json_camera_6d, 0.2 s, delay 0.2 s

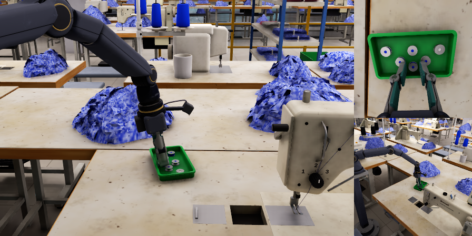R -40 104 980, 18 91 37, 21 33 -92, 28. Camera 462, -1 -94 -34
{"arm": {"position": [-0.040, 0.104, 0.980], "rotation": [0.961, -0.242, 0.135, 0.213, 0.335, -0.918], "gripper": 0.028}}

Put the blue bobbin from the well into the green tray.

{"arm": {"position": [-0.040, 0.053, 0.961], "rotation": [0.961, -0.242, 0.135, 0.213, 0.334, -0.918], "gripper": 0.046}}
